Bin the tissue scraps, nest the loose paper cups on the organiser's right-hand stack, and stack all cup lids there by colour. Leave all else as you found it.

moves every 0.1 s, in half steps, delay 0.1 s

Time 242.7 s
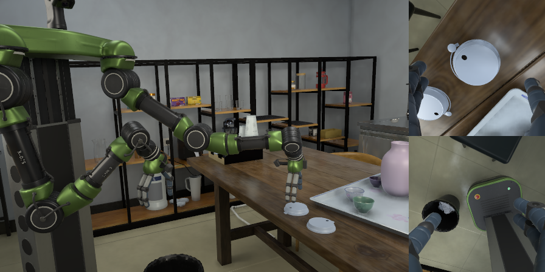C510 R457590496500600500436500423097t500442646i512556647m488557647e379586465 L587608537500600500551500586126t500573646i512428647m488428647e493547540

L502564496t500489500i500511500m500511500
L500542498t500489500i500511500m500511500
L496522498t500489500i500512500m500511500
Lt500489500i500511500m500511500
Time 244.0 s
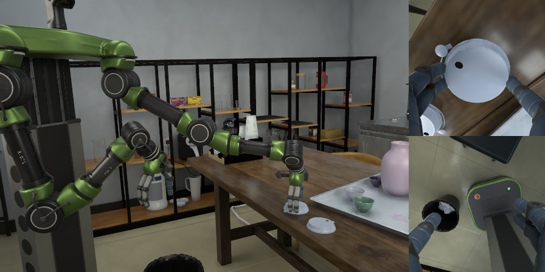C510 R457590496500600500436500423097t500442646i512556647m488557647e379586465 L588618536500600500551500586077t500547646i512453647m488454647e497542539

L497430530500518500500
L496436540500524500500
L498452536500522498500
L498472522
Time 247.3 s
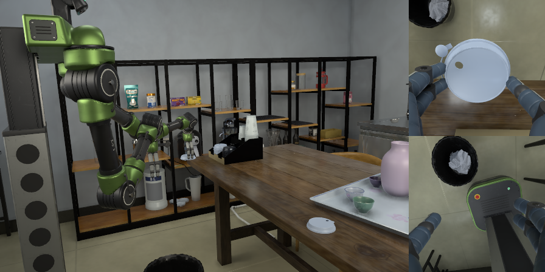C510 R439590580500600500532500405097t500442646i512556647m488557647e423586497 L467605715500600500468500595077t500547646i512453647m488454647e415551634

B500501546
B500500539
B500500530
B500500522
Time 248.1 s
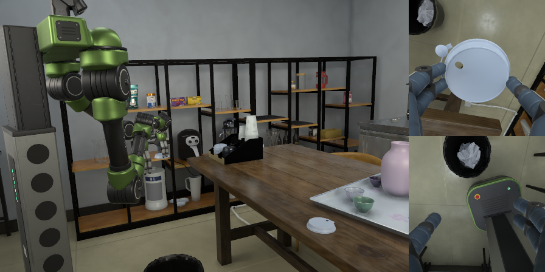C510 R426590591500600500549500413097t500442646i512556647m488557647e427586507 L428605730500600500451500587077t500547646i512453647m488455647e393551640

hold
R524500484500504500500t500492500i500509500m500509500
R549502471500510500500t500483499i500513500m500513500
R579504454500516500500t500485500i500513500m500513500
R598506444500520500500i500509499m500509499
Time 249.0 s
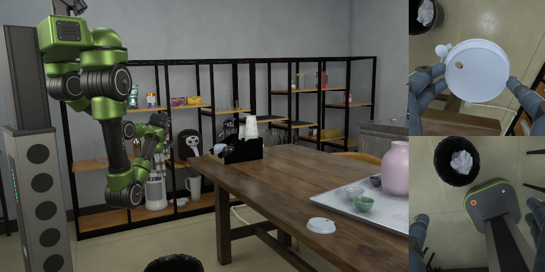C510 R447591580499600500536501407126t500426646i512572647m488573646e428587498 L428605729500600500451500587077t500547646i512453647m488454647e393551640

R620508432498524498500
R620508432498524498500
R620508432498526498500
R622508433498526498500
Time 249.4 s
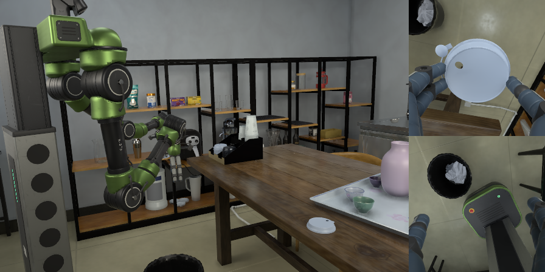C510 R467593569499600500522501403126t500426646i512574646m488574647e429587495 L428605730500600500451500587077t500547646i512453647m488455647e393551640

R622508433498524498500
R622508435500524498500
R622506435500524498500
R620508434500524498500
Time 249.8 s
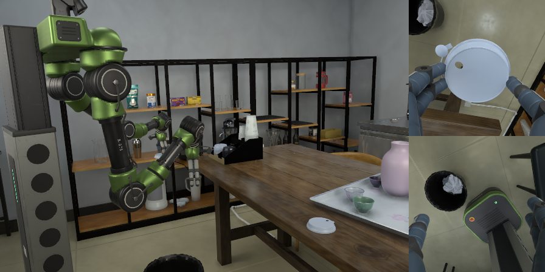C510 R488594558499600500508500400126t500426646i512574647m488574647e433587496 L428605729500600500451500587077t500547646i512453647m488455647e393551640

R620506432498524498500
R620508432498524498500
R622506433498524500500
R622506435498524500500
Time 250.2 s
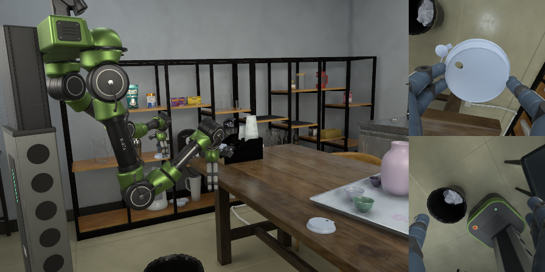C510 R508596546499600501494501400126t500426646i512574647m488574647e441585498 L428605729500600500451500587077t500547646i512453647m488455647e393551640

R622506435498524498500
R620508434500526498500
R620508434500526498500
R620506434500524498500
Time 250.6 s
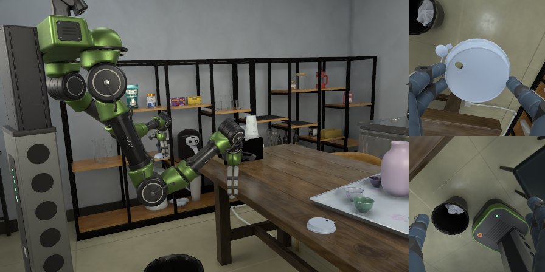C510 R529597536499600500479500402126t500426646i512574647m488574647e453583498 L428605729500600500451500587077t500547646i512453647m488455647e393551640

R622506435498524498500
R620506434498524498500
R620506434498524498500
R620506434500524498500
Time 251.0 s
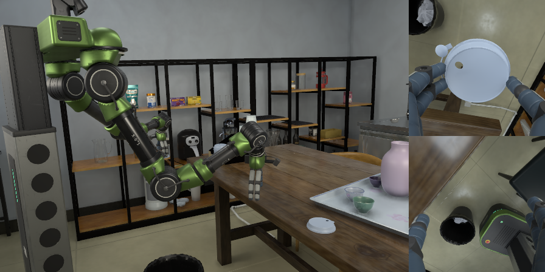C510 R550599524499600500465500406126t500426646i512574647m488574647e466578496 L428605729500600500451500587077t500547646i512453647m488455647e393551640

R620506434500524498500
R620506434500524498500
R619506436498524498500
R617506436498524498500
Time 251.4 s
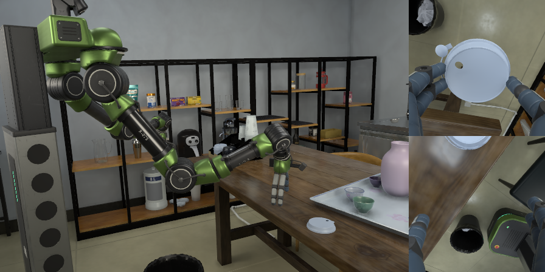C510 R570600513499600500452500412126t500426646i512574647m488574647e480569493 L428605729500600500451500587077t500547646i512453647m488455647e392551640

R613510440498524498500
R602514445500522496500
R581524456500518496500
R558532468500512496500
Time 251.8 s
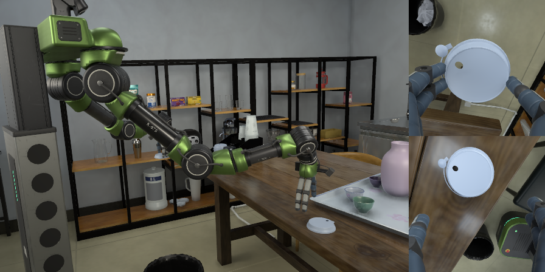C510 R590602503499600500441499419126t500426646i512574647m488574647e494557489 L428605729500600500451500587077t500547646i512453647m488455647e392551639

R532526483
hold
hold
hold
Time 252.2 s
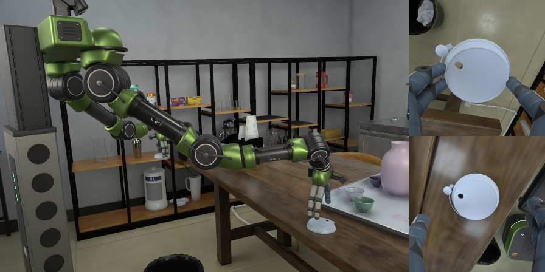C510 R598607499500600500437500423126t500426646i512574647m488574647e500550488 L428605729500600500451500587077t500547646i512453647m488454647e392551639

R498498500
hold
hold
R498528502t500508500i500491500m500492500
R500558502t500512500i500488500m500488500
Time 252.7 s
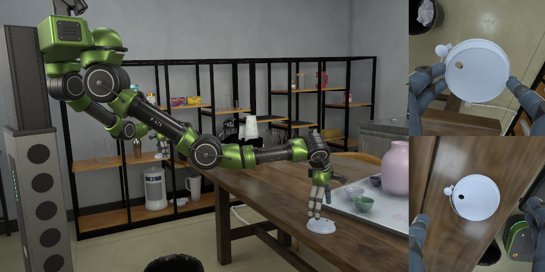C510 R598607499500600500437500423126t500426646i512574647m488574647e500550488 L428605729500600500451500587077t500547646i512453647m488454647e392551639

R498572502t500511500i500489500m500489500
R498566502t500511499i500489499m500490499
R498544502t500511500i500489500m500489500
Rt500511500i500489500m500489500
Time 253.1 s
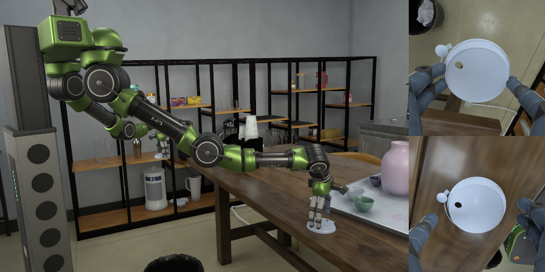C510 R598617499500600500437500423103t500439646i512559647m488560647e501548488 L428605729500600500451500587077t500547646i512453647m488455647e392551639

R496508500t500512500i500488500m500488500
Rt500511500i500488500m500489500
Rt500511500i500489500m500489500
Rt500502500i500499500m500499500
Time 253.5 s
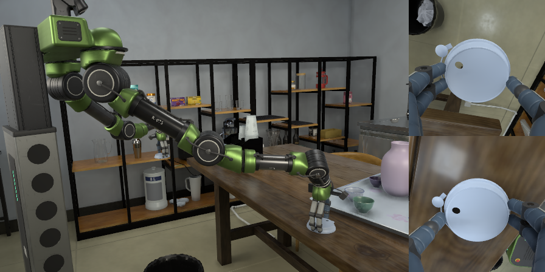C510 R598621499500600500437500423079t500451646i512547647m488548647e502547488 L428605729500600500451500587077t500547646i512453647m488455647e392551639

Rt500506500i500497500m500497500
Rt500509500i500494500m500495500
R496486498m500494500 L500484496
R497466494t500510500i500492500m500493500 L505458488500502500500
R496446485500498500500m500492500 L517438470500506500500
R491430471500494500500 L534432443500512500500
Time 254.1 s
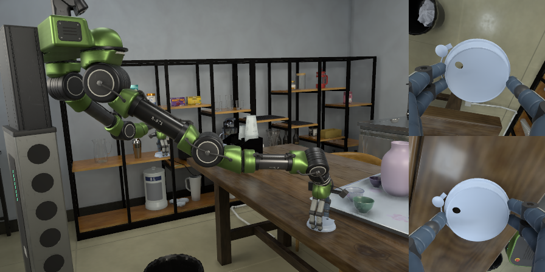C510 R598618499500600500437500423078t500452646i512547647m488547647e501548488 L429601728500600500451500587077t500547646i512453647m488455647e393551639

R486428458500492500500 L551442417500518500500
R483436448500490500500 L565458398500522500500
R485456454500492502500 L570470391498524500500
R491476471500494502500 L572476387498524500500
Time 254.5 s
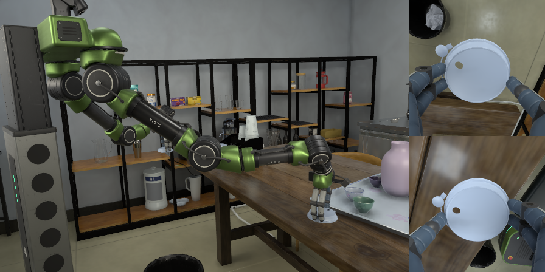C510 R596607492501600500440501420078t500452646i512547647m488547647e499551485 L438592715500600501461499592077t500547646i512453647m488455647e395557632

R495488487 L572478387498524500500
L572478387498524500500
L573478385498526500500
L573478385498526500500
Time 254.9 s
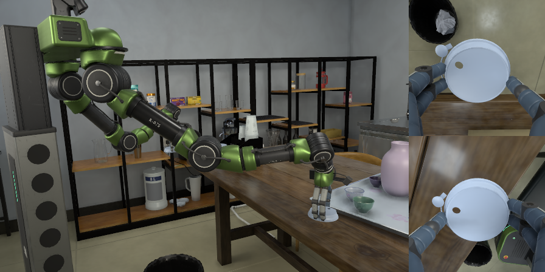C510 R596605489500600500442500419078t500452646i512547647m488547647e499551483 L451588695500600500474499597077t500547646i512453647m488455647e398563622

L573478385500526500500
L572478387500524500500
L572478387498524500500
L572478387498524500500
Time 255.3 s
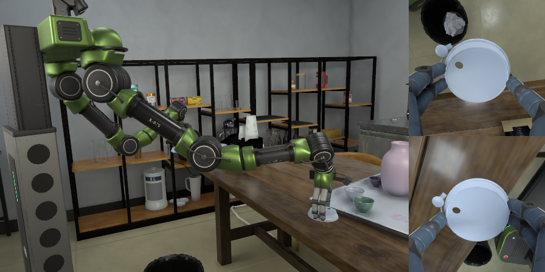C510 R596605489500600500442500419078t500452646i512547647m488547647e499550483 L464584676500600501489499599077t500547646i512453647m488455647e402566612

L574476387498526500500
L572476387498526500500
L572476387498526500500
L573476385498524500500
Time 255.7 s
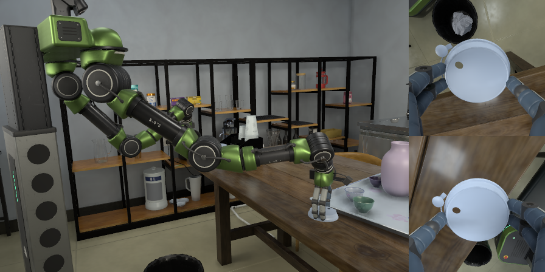C510 R596605489500600500442500419078t500452646i512547647m488547647e499551483 L477581656499600500504500600077t500547646i512453647m488455647e407565604

L572478387500524498500
L572478387500524498500
L568478395500524498500
L561480404498522500500
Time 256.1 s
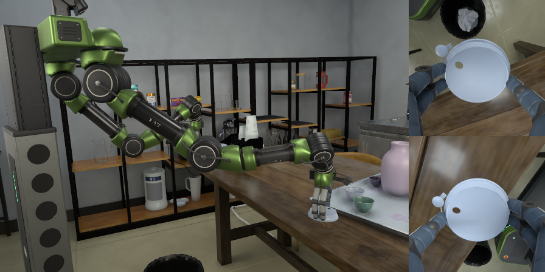C510 R596605489500600500442500419078t500452646i512547647m488547647e499551483 L489577637500600501518499598077t500547646i512453647m488455647e413564597

L544486428498516500500
L525490458
hold
hold
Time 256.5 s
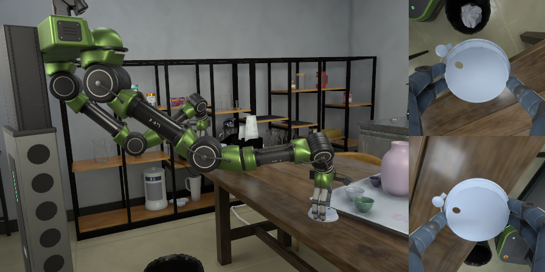C510 R596605489500600500442500419078t500452646i512547647m488547647e499551483 L497575626500600500527500596077t500547646i512453647m488455647e418561591

hold
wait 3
L496498502
R496496502 L494498503
L493500505
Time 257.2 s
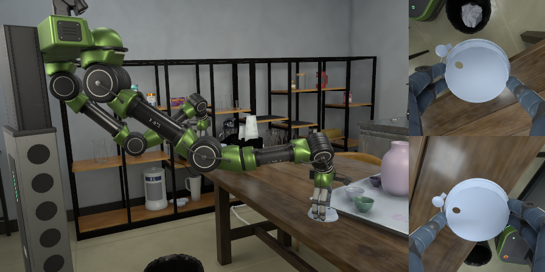C510 R596605489500600500442500419078t500452646i512547647m488547647e499551483 L497575626500600500527500596077t500547646i512453647m488455647e418561591

R496496502
hold
hold
L496498500
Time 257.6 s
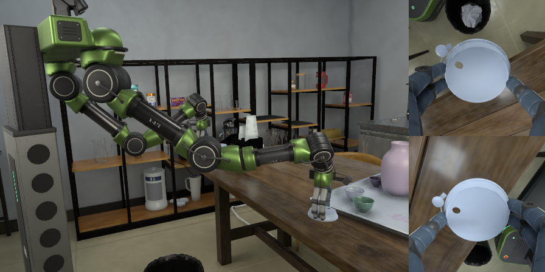C510 R595605489500600500442500419078t500452646i512547647m488547647e499551483 L497575626500600500527500596077t500547646i512453647m488455647e418561591

B499504499
B498511496
B497519493
B496527490
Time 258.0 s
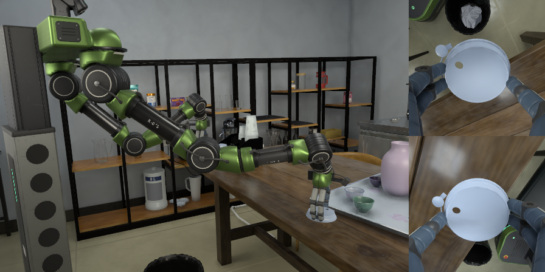C510 R593605489499600500441500419078t500452646i512547647m488547647e497551484 L495575627500600500527500596077t500547646i512453647m488455647e417561592

B495534487
B494541484
B493547482
B492553479
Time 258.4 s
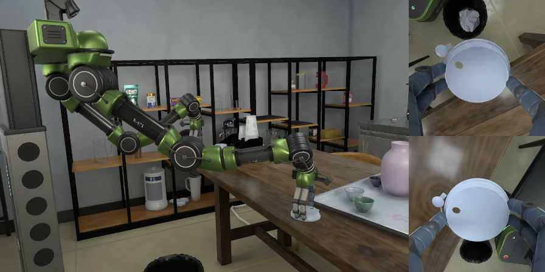C510 R579605491499600500438500422078t500452646i512547647m488547647e485551489 L487575633500600500531500595077t500547646i512453647m488455647e409561601

B492558478
B491562476
B491564475
B491567474
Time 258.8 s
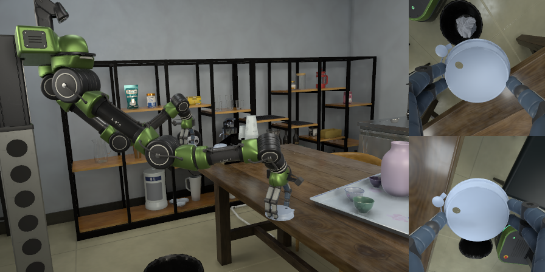C510 R557605495500600500432500426078t500452646i512547647m488547647e464551499 L476575643500600500538500592077t500547646i512453647m488455647e395561615

B490569473
B490570473
B490569474
B490568474
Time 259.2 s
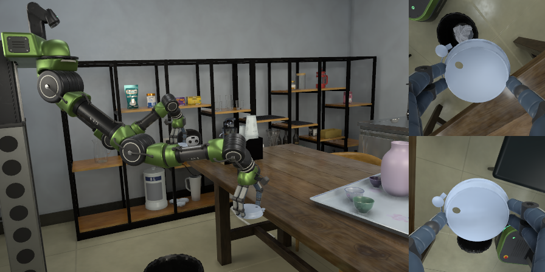C510 R529605502500600500426500433078t500452646i512547647m488547647e434551517 L461575657500600500546500589077t500547646i512453647m488455647e378561639

B491566474
B491563475
B492559477
B492554479
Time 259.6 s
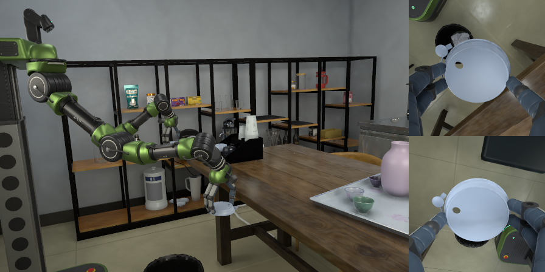C510 R509605509500600500422500438078t500452646i512547647m488547647e417551528 L452575668500600500552500585077t500547646i512453647m488455647e369561654

B493549481
B493543484
B495536486
B496529488
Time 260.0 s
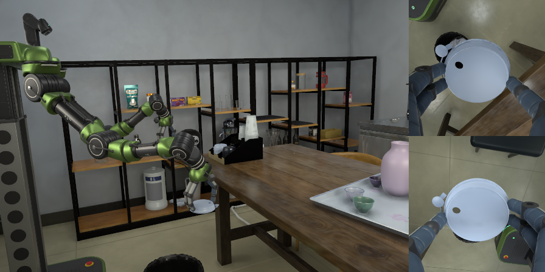C510 R492605516500600500418500443078t500452646i512547647m488547647e399551542 L444575678500600500557500582077t500547646i512453647m488455647e359561671

B497522491
B497514495
B499507498
B502503500
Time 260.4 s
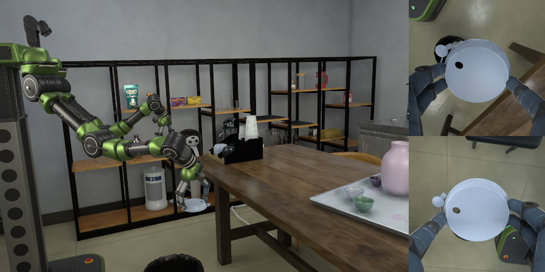C510 R486605519500600500417500444078t500452646i512547647m488547647e394551546 L442575682500600500559500581077t500547646i512453647m488455647e357561676

B507503502
B513506505
B520509507
B526512509
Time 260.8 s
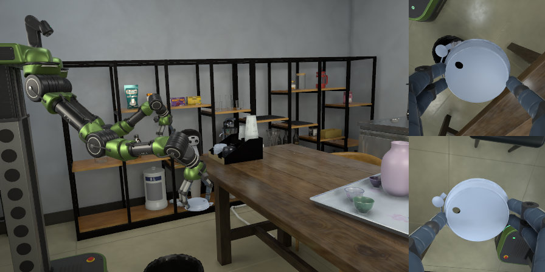C510 R492605525500600501418500443078t500452646i512547647m488547647e399551552 L445575687500600500558500582077t500547646i512453647m488455647e360561681

B531515511
B536518513
B540520514
B544521516
